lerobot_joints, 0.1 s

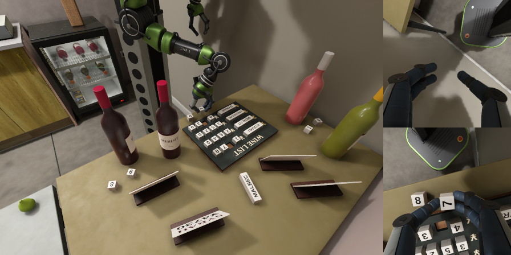R joints -4 -12 91 -22 -109 -50, 303 -225 867, -6 13 -99, 64 77 6, 20, tips 0 -18 144, 12 19 146, -12 19 146. L joints 7 -60 144 -3 -105 -7, 118 225 1044, 32 0 -95, -95 0 -32, 36, tips 0 27 145, 12 -26 146, -12 -26 146. Torso joints 831. Base. Camera 516 -819 1389, -28 64 -72, 92 40 -1
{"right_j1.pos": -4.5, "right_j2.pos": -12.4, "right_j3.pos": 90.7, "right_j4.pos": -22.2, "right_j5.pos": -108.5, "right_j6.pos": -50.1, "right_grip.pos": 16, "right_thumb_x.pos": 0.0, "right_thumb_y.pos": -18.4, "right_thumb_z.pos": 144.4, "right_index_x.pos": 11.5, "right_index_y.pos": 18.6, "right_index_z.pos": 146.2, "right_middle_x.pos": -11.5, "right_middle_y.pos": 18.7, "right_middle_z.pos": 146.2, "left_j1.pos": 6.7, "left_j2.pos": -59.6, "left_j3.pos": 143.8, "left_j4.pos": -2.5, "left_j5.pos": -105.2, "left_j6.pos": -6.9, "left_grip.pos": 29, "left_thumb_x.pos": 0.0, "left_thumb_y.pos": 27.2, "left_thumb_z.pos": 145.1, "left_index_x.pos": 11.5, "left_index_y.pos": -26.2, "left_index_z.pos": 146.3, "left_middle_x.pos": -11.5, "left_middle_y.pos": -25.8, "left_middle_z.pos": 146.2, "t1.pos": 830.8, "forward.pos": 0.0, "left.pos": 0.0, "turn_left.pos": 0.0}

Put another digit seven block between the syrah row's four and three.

{"right_j1.pos": -7.0, "right_j2.pos": -14.5, "right_j3.pos": 94.7, "right_j4.pos": -34.1, "right_j5.pos": -99.2, "right_j6.pos": -73.9, "right_grip.pos": 4, "right_thumb_x.pos": 0.0, "right_thumb_y.pos": -11.2, "right_thumb_z.pos": 142.2, "right_index_x.pos": 11.5, "right_index_y.pos": 11.5, "right_index_z.pos": 144.1, "right_middle_x.pos": -11.5, "right_middle_y.pos": 11.7, "right_middle_z.pos": 144.2, "left_j1.pos": 6.7, "left_j2.pos": -59.6, "left_j3.pos": 143.9, "left_j4.pos": -2.5, "left_j5.pos": -105.1, "left_j6.pos": -6.9, "left_grip.pos": 28, "left_thumb_x.pos": 0.0, "left_thumb_y.pos": 26.4, "left_thumb_z.pos": 145.0, "left_index_x.pos": 11.5, "left_index_y.pos": -26.2, "left_index_z.pos": 145.9, "left_middle_x.pos": -11.5, "left_middle_y.pos": -25.9, "left_middle_z.pos": 146.1, "t1.pos": 830.8, "forward.pos": -0.1, "left.pos": 0.0, "turn_left.pos": 0.0}
